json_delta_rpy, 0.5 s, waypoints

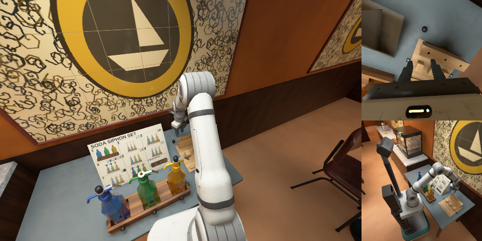R 626 -48 915, 0 0 -100, 59 -81 0, 44. Base. Camera 5 126 1578, 73 -21 -65, -28 -96 0

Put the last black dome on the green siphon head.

{"arm": {"position": {"x": 75.0, "y": 30.0, "z": -118.9}, "rotation": {"roll": 0.2, "pitch": -0.2, "yaw": -12.3}}, "base": {"forward": -0.1, "left": 0.0, "turn_left": 0.0}}
